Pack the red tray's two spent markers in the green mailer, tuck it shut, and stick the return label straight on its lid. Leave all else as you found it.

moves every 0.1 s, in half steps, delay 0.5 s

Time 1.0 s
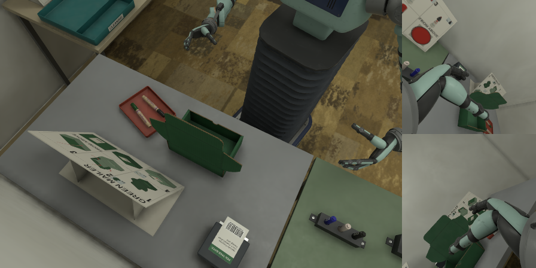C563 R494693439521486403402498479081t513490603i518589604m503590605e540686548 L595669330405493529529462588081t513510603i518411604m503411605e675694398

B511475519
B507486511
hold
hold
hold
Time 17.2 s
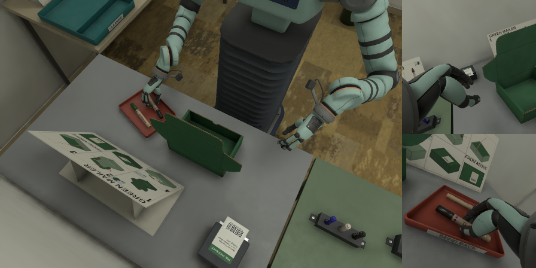C563 R451741408503594466414485451011t514528604i518552606m503552606e489703507 L560689344448585510541515590027t512481604i518441605m503441605e649687397

R501454503e488496501
R502456501i500497499
R500474500
R500490500
hold
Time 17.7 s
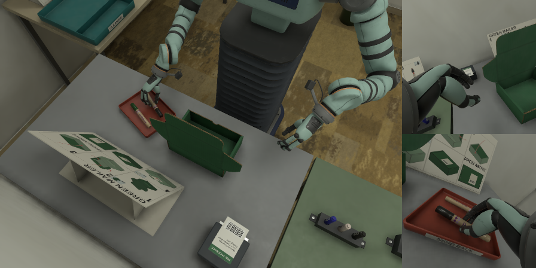C563 R451736408503594466414485451012t513527605i518551606m503552606e488702507 L560689343448585510541515590027t512481604i518441605m503441605e649687397

hold
R511480487500490500500
R526462470500478500500
R536452458500472500500
R544448446500468500500
R556454441500468500500
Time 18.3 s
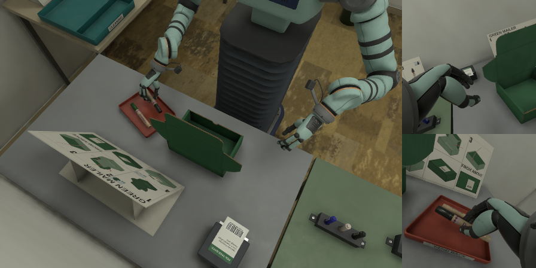C563 R451731408503594466414485451012t513527604i518551605m503552605e487702507 L560689343448585510541515590027t512481604i518441605m503441605e649687397

R564462438498472499500t501506499i500496499e479494443
R569474436498478499500t501507498m500497499
R572486435500482500500
R576496437500486500500
R577502438498490499500t501507498
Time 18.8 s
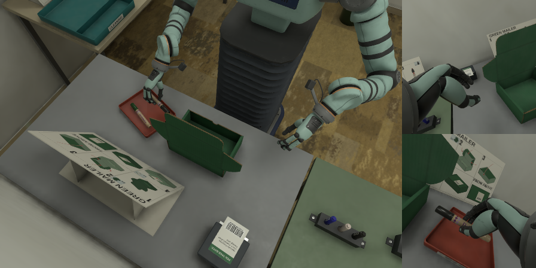C563 R460720397510594468427485433012t513527604i518551605m503552605e480701497 L560689343448585510541515590027t512481604i518441605m503441605e649687397

R577504438498492499500e526496437
R576506437498492499500e504486437
R569516442498492499500e489480441
R561532450501492498500e490478448
R540552464e485480462
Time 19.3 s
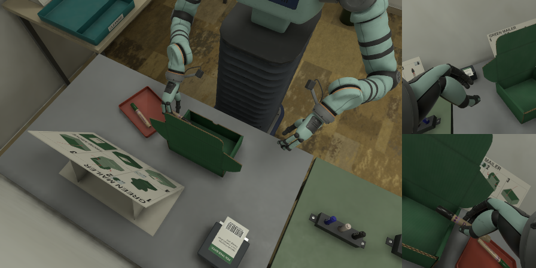C563 R481717379516594470440485421011t514528604i518551605m503552605e484701480 L560689343448585510541515590027t512481604i518441605m503441605e649687397

R519566480e488486479
R507566490498500499500e499496488
R504558493
R501546498
R499532502
